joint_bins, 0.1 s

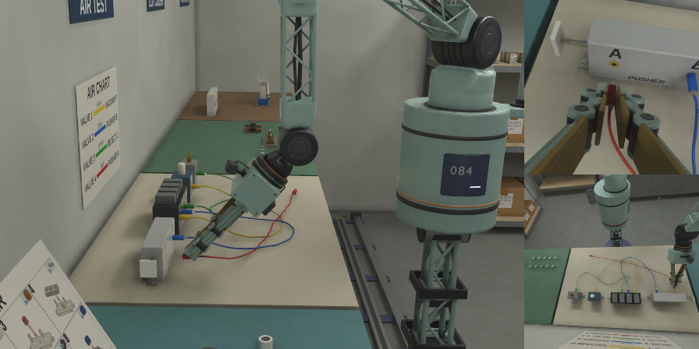R joints 51 61 121 38 -44 2, 416 -708 918, -1 -67 -74, -100 2 0, 11. Torso joints 342. Base. Camera 1775 -593 1484, -96 2 -27, 2 100 2

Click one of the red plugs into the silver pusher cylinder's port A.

128 128 128 128 128 128 0 128 128 128 128
